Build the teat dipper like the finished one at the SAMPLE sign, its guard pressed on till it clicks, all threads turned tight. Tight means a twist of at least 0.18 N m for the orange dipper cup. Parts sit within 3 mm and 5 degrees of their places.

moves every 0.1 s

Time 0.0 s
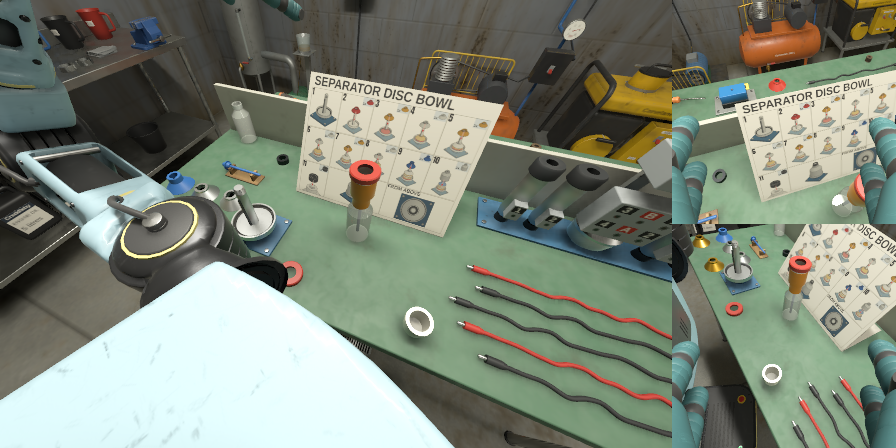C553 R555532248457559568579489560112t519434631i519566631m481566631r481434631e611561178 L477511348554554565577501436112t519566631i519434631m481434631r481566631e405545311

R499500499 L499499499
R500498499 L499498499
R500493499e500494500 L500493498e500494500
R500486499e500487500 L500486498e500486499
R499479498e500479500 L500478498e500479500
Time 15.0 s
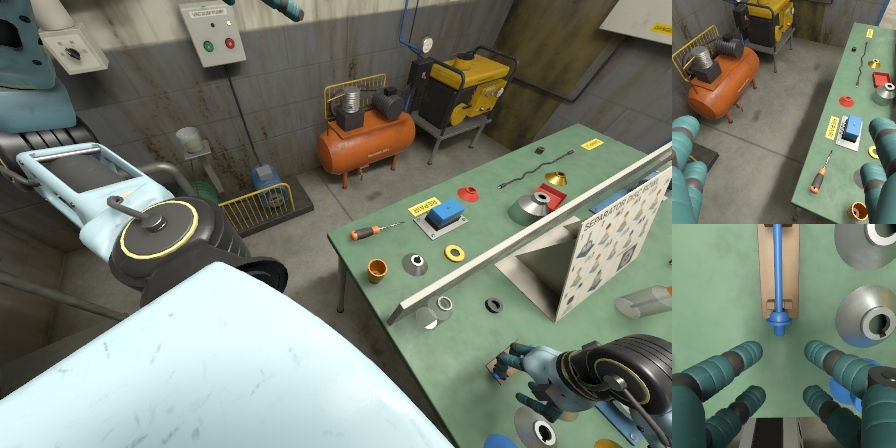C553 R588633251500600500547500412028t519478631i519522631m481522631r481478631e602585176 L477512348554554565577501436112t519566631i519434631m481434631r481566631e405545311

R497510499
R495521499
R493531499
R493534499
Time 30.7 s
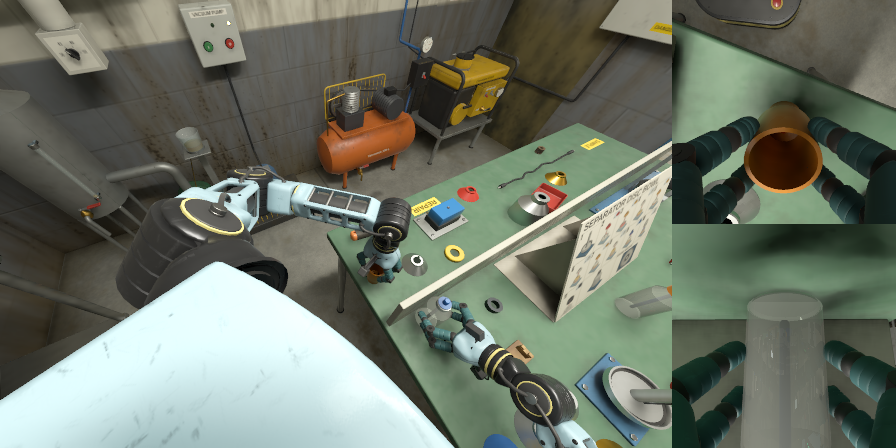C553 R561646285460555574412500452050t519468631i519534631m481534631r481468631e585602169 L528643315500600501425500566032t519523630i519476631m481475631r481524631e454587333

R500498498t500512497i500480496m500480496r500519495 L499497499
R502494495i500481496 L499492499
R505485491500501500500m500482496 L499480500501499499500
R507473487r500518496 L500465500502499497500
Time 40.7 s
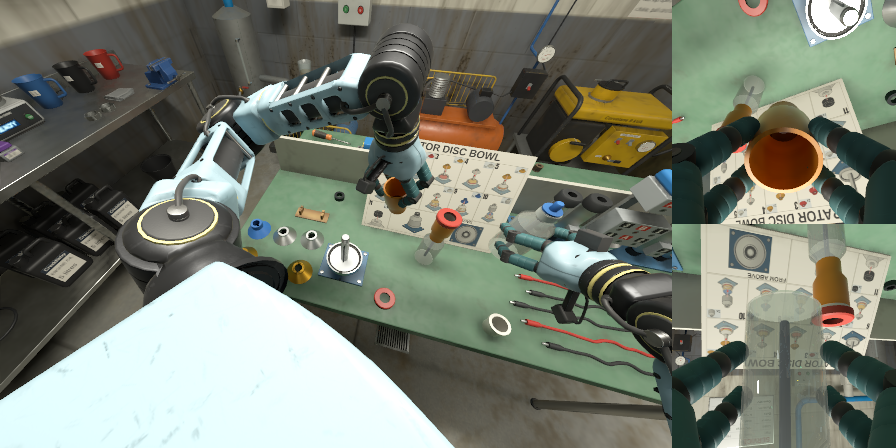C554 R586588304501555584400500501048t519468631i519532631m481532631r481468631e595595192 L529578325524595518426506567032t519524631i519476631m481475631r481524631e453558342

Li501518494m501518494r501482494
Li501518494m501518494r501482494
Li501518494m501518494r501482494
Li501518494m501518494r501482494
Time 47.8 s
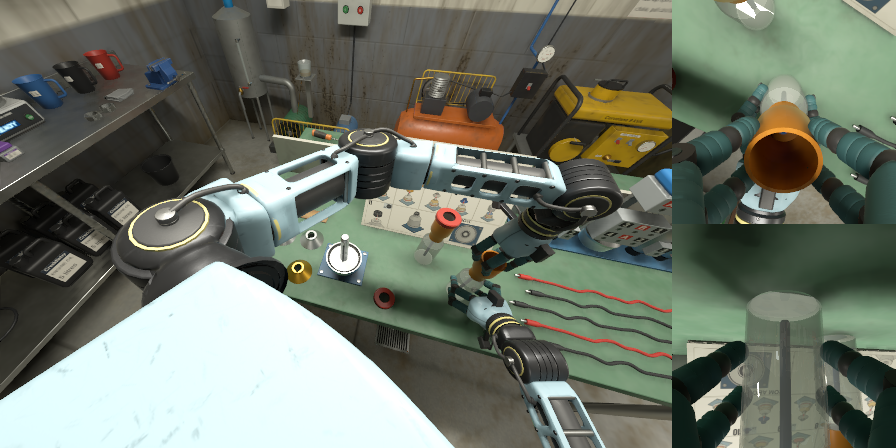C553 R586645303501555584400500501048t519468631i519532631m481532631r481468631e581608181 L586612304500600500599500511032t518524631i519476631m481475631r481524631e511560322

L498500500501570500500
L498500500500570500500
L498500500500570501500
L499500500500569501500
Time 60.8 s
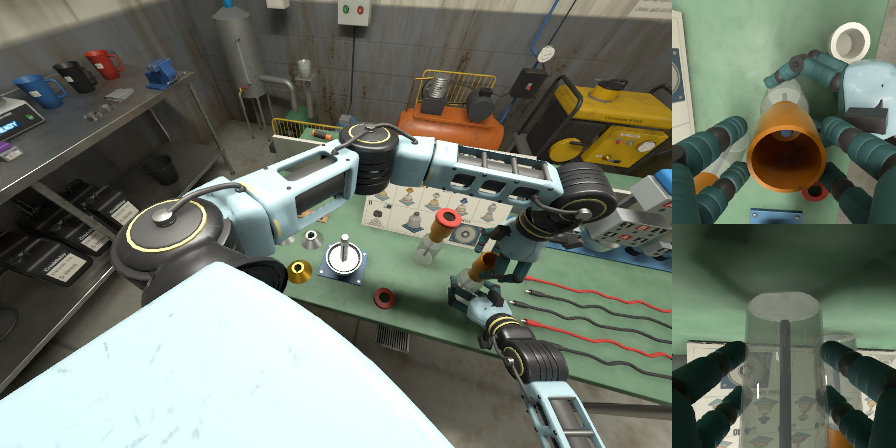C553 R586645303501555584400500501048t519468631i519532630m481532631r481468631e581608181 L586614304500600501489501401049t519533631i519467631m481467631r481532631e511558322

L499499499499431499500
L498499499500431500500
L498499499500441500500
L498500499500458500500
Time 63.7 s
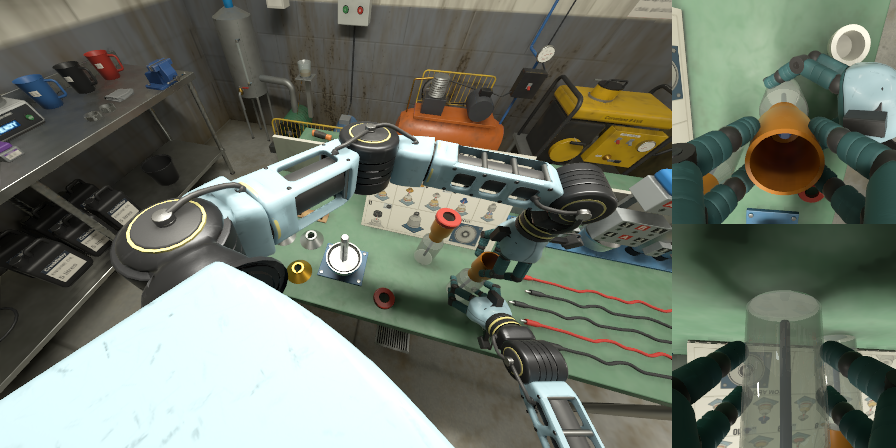C553 R586645303501555584400501501048t519468631i519532630m481532631r481468631e581608181 L586614304500600501481501402032t519524631i519476631m481476631r481525631e511558322

Ri501482496m501483496r501518496 L498499500500531500500
Ri501482496m501483496r501518496 L498499500500523500500
Ri501482496m501483496r501518496 L499499500500519500500
Rt500511498i501482496m501482496r501518496 L499499500500517500500
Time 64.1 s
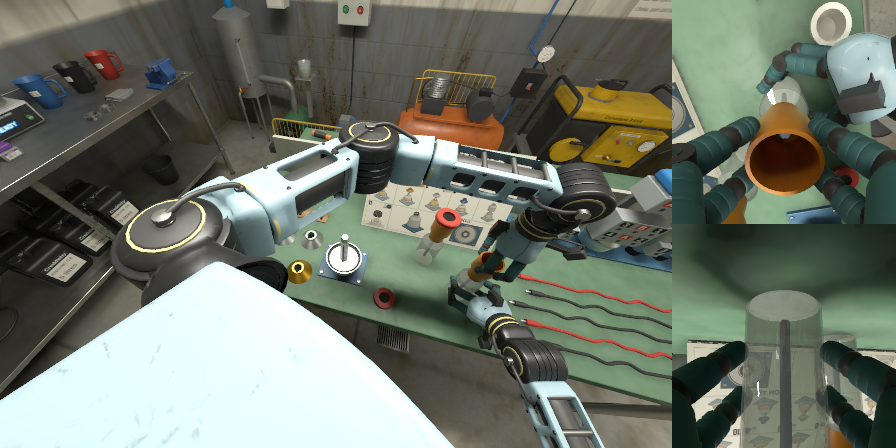C553 R586645303501555584400501501048t519468631i519532630m481532631r481468631e581608181 L586614304500600501449501414032t519524631i519476631m481476631r481525631e511557323

Ri501482496m501482496r501518496 L499499500500517500500
Ri501482496m501483496r501518496 L498499500500517500500
Ri501482496m501483496r501518496 L498499499500517500500
Ri501482496m501483496r501518496 L498499499500517500500
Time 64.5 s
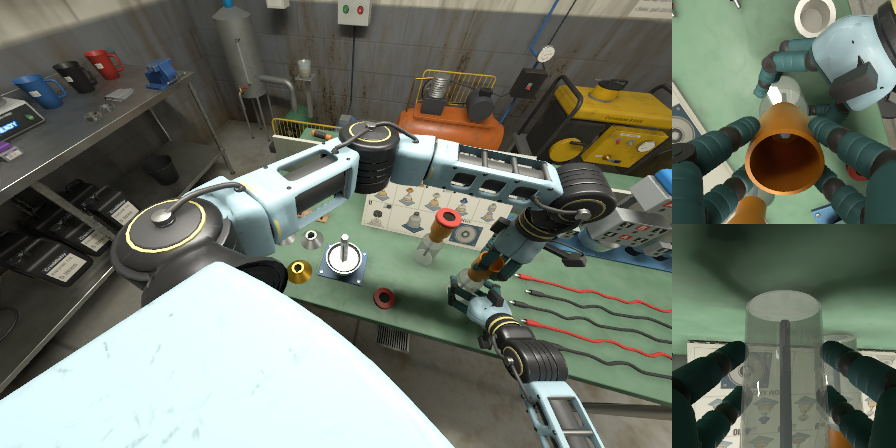C553 R586645303501555584400501501048t519468631i519532630m481532631r481468631e581608181 L586614304500600500435501424032t519524631i519476631m481476631r481525631e511557323

Ri501482496m501482496r501518496 L498499499500517500500
Ri501482496m501482496r501518496 L499499500500517500500
Ri501482496m501482496r501518496 L499499500500517500500
Ri501482496m501482496r501518496 L499499500500516500500
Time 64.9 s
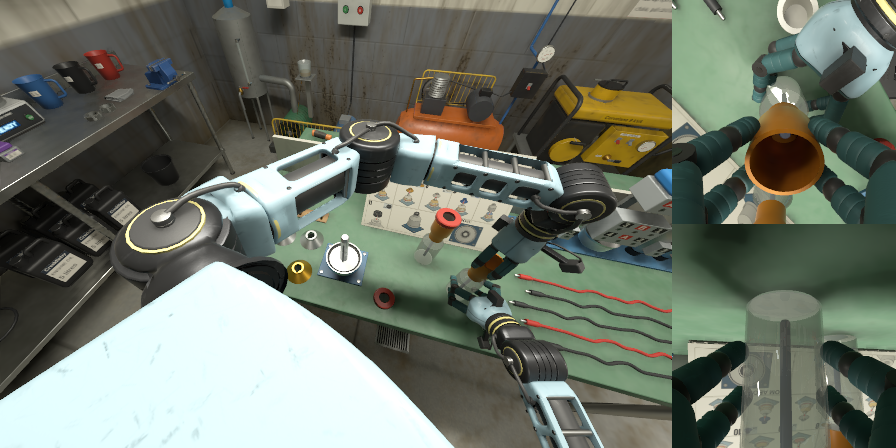C553 R586645303502555584400501502048t519469631i519532630m481532631r481468631e581608181 L586614304500600500420500441032t519524631i519476631m481476631r481525631e511557322

Ri501482496m501482496r501518496 L498499500500513500500
Ri501482496m501482496r501518496 L498498500500510500500
R499499500500500500500i501481496m501482496r501518496 L498499500500500500500
Ri501481496m501482496r501518496
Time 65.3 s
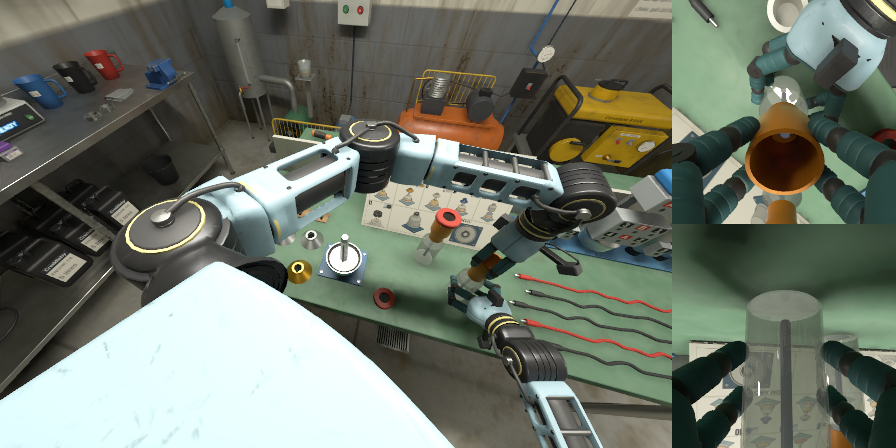C553 R586645303503555583400501503048t519469631i519533630m481532631r481469631e580608181 L586614304500600501416500446031t519523631i519476631m481476631r481525631e511557322

Ri501481496m501482496r501518496
Ri501481496m501482496r501518496
Ri501481496m501482496r501518496
Ri501482496m501483496r501517496 Lt499490497i500517494r500482494
Rt500505500i501491499m501492499r501508499 Lt500495499i500508498m500508498r500491498
Rt500499500i500501500m500501500r500499500 Lt500501500i500499500m500499500r500501500
Rt500498500i500502500m500502500r500497500 L499499499t500503500i500498500m500498500r500503500
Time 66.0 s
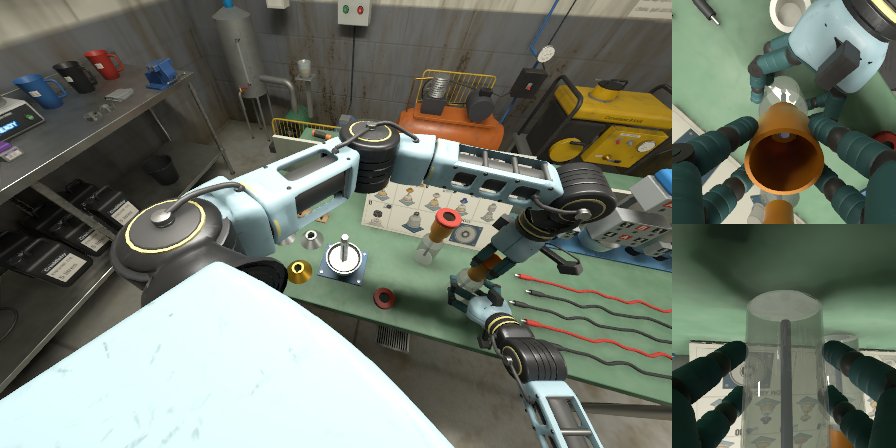C553 R586645303502555583400501502050t519468631i519534631m481534631r481468631e580608181 L586614304500600501417500445034t520525631i519474631m481475631r481526631e511557322

Rt500496500i500504500m500504500r500496500 Lt500504500i500496500m500496500r500504500
Rt500488500i500511500m500511500r500488500 Lt499511500i500489500m500489500r500511500
Rt500481500i500516500m500517500r500484500 Lt499512500i500489500m500488500
Rt500487500i500512500m500513500r500487500 Lt499508500i500492500m500492500r500506500
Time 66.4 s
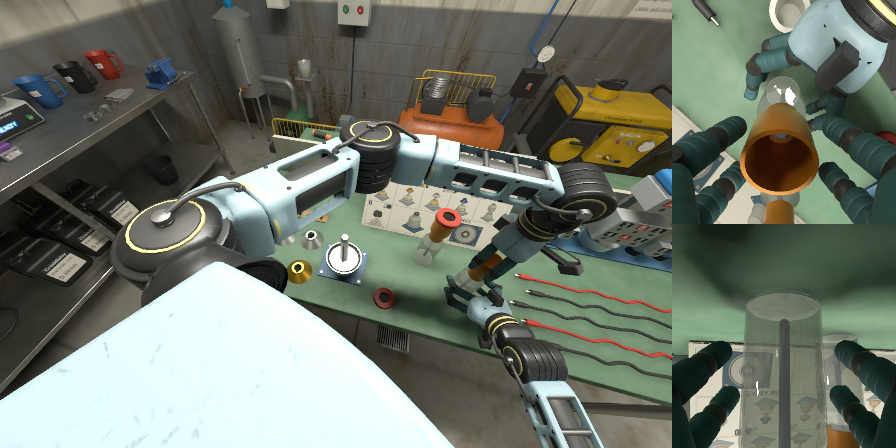C553 R586645303502555584400500502070t519457631i519543631m481542631r481458631e580608181 L586614304500600500416500445051t519534631i519467631m481467631r481534631e511557322

Rm500507500 Li500497500
hold
Lt500499500
R499499499 L498497500
L498493500
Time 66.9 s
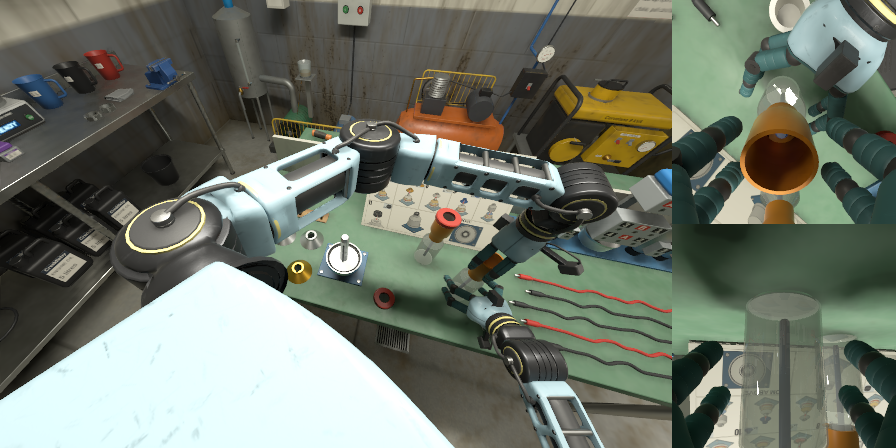C553 R586645303502555584400500502082t519451631i519549631m481549631r481451631e581608181 L586614304500600500416500445056t518536631i519464631m481464631r481536631e511557322

R498498498 L498483500
R498496496 L497472499500500499500
R499492492 L490468499501500497500
R499488488 L478472497502500493500
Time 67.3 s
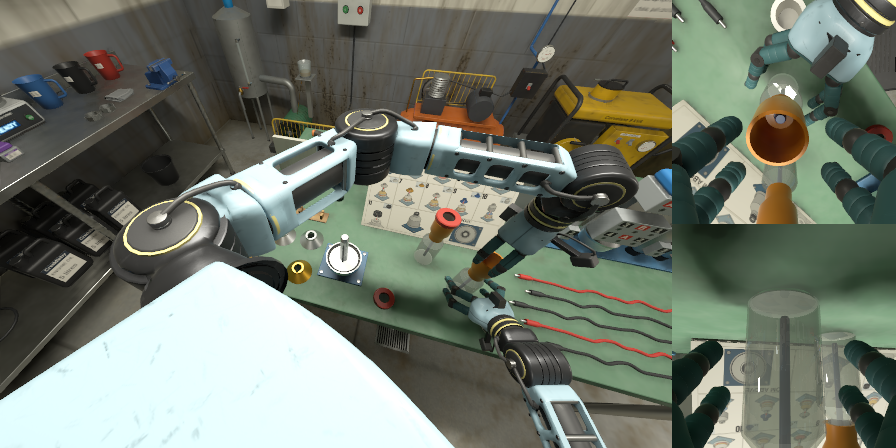C553 R586644302502555584400500502082t519451631i519549631m481549631r481451631e580608180 L584605304502600501416503445056t518536631i519464631m481464631r481536631e510553324

R498484483 L464480497503500489500
R498480480 L451488496504500486500
R499476476499500500500 L443493495504500484500
R502475472497501500500 L440495494504500483500
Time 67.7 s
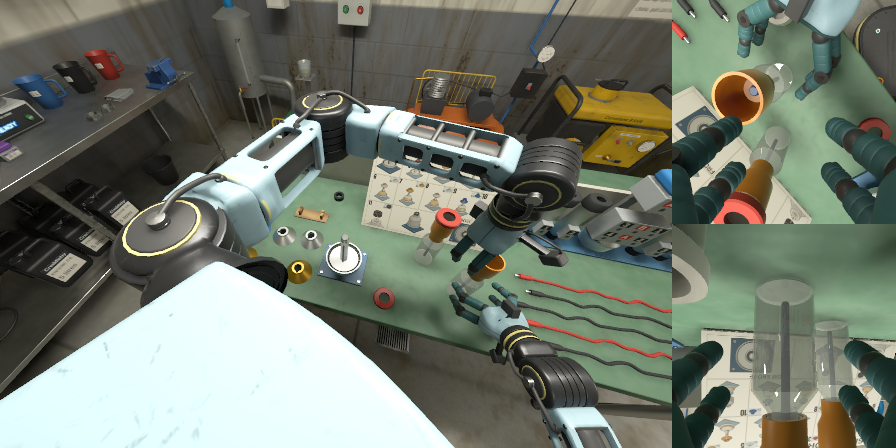C553 R586637294502556583400501502082t519451631i519549631m481549631r481451631e582605173 L569601303520598506418520446056t518536631i519464631m481464631r481536631e495552335

R509478468490503501500e515481480 L444496493503500486500
R517484463482506502500e520478487 L453497494502500490500
R523488461476508503500 L467498495
R526492460473509503500 L482499497500500498500
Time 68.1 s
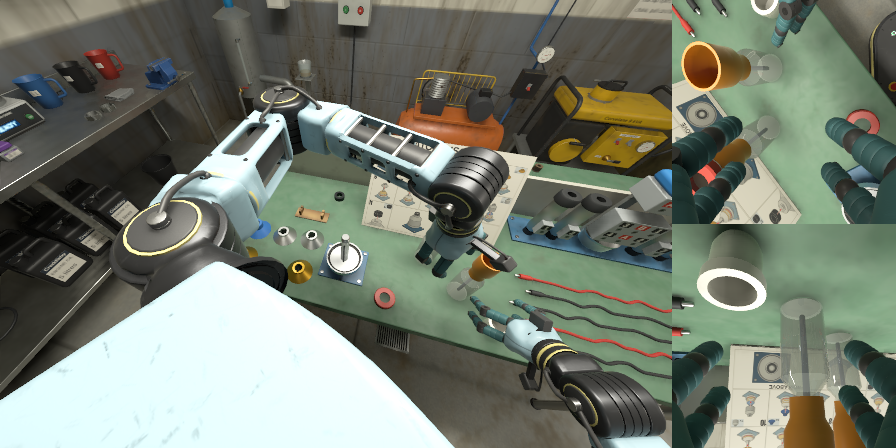C553 R592632282506571570400499509082t519451631i519549631m481549631r481451631e588599167 L555600301531595509421531447056t518536631i519464631m481464631r481536631e478552342

R524494464476508502500
R520495469481506502500
R513496478488504501500
R506497487
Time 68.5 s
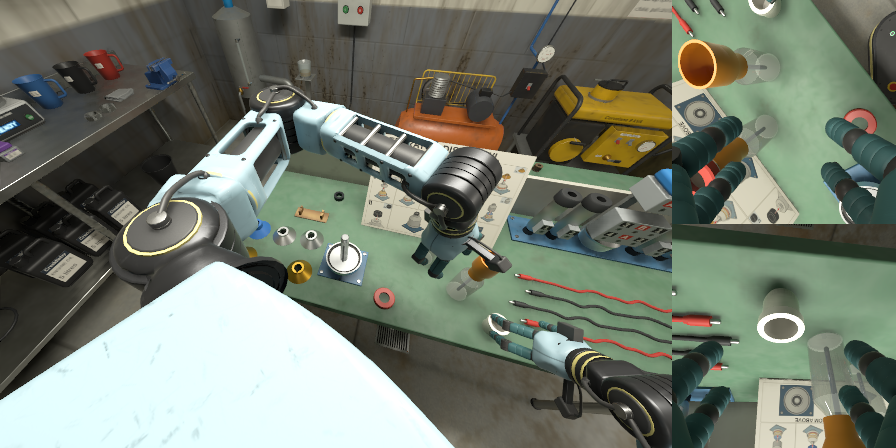C553 R598631272508584554401500516082t519451631i519549631m481549631r481451631e592593166 L554600301531595508421531446056t518536631i519464631m481464631r481536631e476552342

hold
L499500500
hold
hold
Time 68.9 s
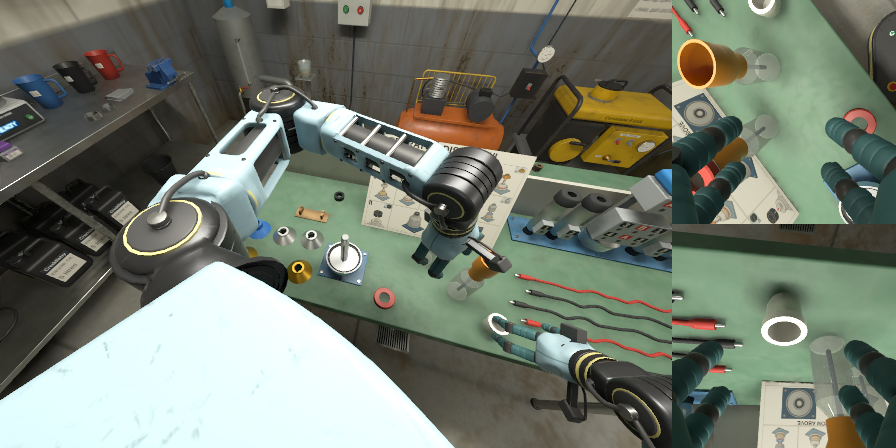C553 R599631271509585553401500516082t519451631i519549631m481549631r481451631e593593166 L554600301531595508421531446056t518536631i519464631m481464631r481536631e476552342

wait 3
R499500500
hold
hold
R499501501t500501500i500498501r500501500 L498501499t500501500i500499500m500499500r500501500
R500507506t500505500i500494501m500496500r500504500 L491508499499496501500t500504500i500496500m500496500r500504500
R501515513499500500500i500494500 L483519498497491503500
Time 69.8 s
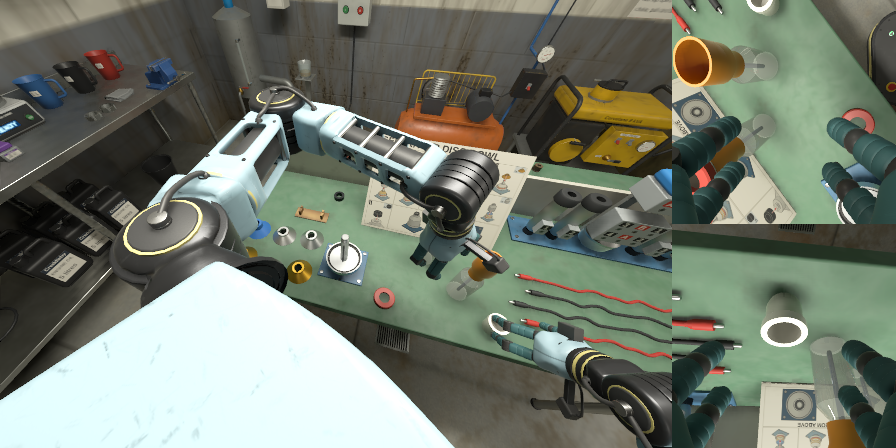C553 R599631272509585553401500516080t519452631i519548631m481549631r481452631e592593167 L554601301531595509422531446058t518537631i519463631m481463631r481537631e476553342

R502522520t500505500m500496500r500504500 L474532497493479506500
R502526523t500505500i500496500m500496500r500504500 L468543496489469508500
R502525521m500496500r500504500 L467551496488461510500
R501523516t500501500m500499500r500501500 L469554496488459511500
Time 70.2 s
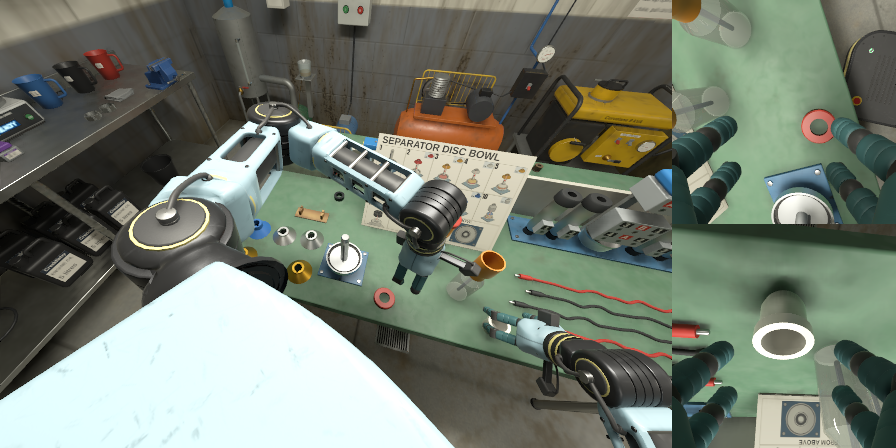C553 R600640279508585552401500516068t519458631i519542631m481544631r481457631e591598174 L544614300521598506441518421063t518540631i519460631m481460631r481540631e472559342

R501517511t500504500i500492500m500493500r500507500 L474554497490461513500
R501513507t500501500i500499500m500498500r500502500 L480550497492465514500
R500508505t500505500i500494500m500493500r500507500 L487542498495475512500
Rt500499500i500503500m500501500r500499500 L491533498497485508500
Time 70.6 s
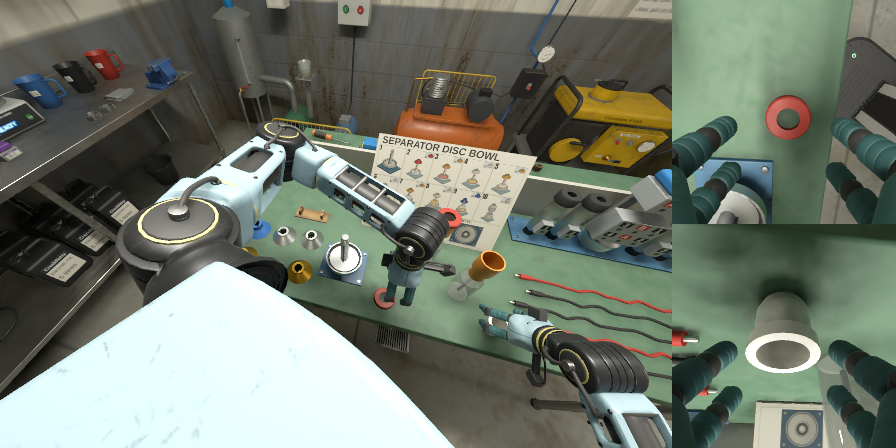C553 R601645283508585552401500516062t519460631i519538631m481540631r481460631e590600178 L537631299504600501477502403064t518540631i519460631m481460631r481540631e472568341

Rm500501500 L495520499499493504500
R499499499 L497510499
L498503499
hold
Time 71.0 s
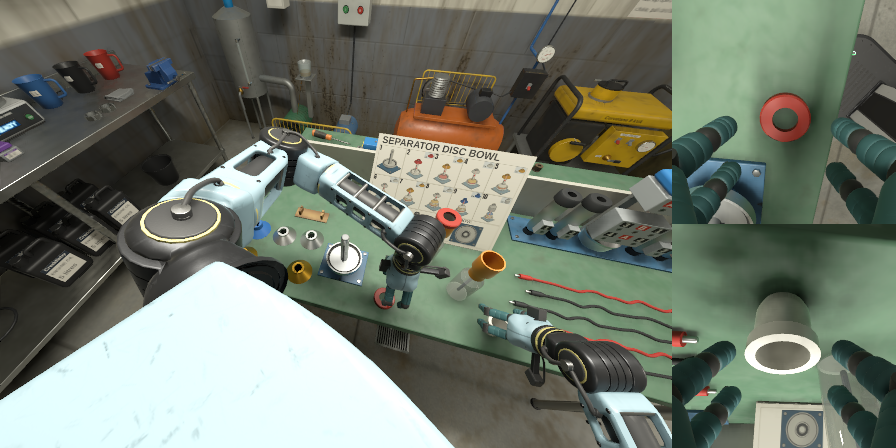C553 R601645283508585552401500516065t519459631i519541631m481541631r481459631e589601178 L535637299500600500483500401064t518540631i519460631m481460631r481540631e472570340

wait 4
L500499499
hold
hold
hold
L497510500
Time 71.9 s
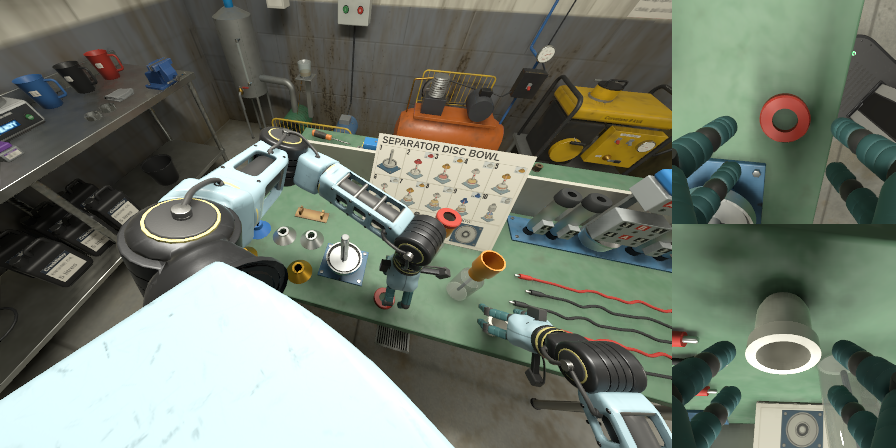C553 R601645283508585552401500516065t519459631i519541631m481541631r481459631e589601178 L536637299500600500483500401064t518540631i519460631m481460631r481540631e473570340

L495521500
L494532500
L494536500499499500500
L495534499
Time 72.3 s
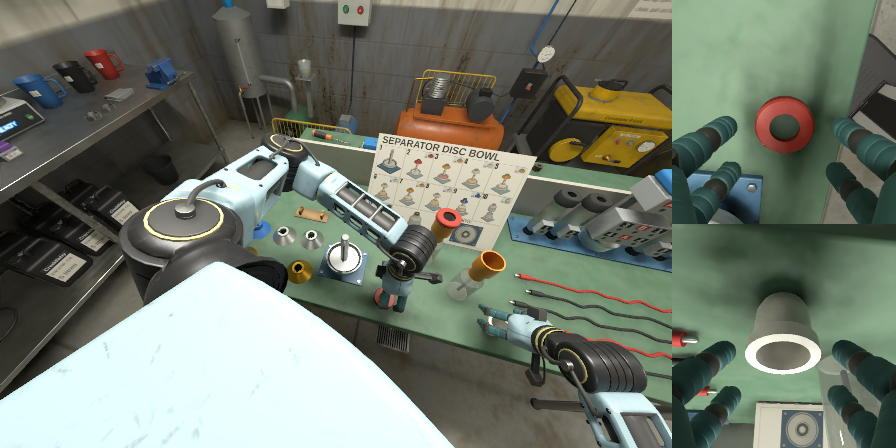C553 R601645283508585552401500516065t519459631i519541631m481541631r481459631e589601178 L534646299500600500483500401064t518540631i519460631m481460631r481540631e472574339

L497529499
L498522499
L498516499
L499509499
